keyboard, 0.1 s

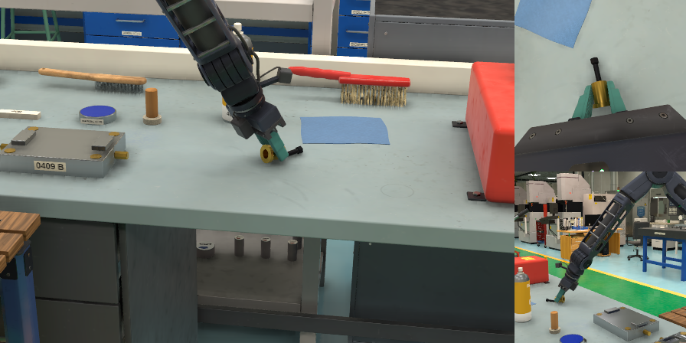R 45 618 1528, 43 86 29, 57 0 -82, 26. Camera 638, 1 40 92, 100 -1 0

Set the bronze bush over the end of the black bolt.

> z11
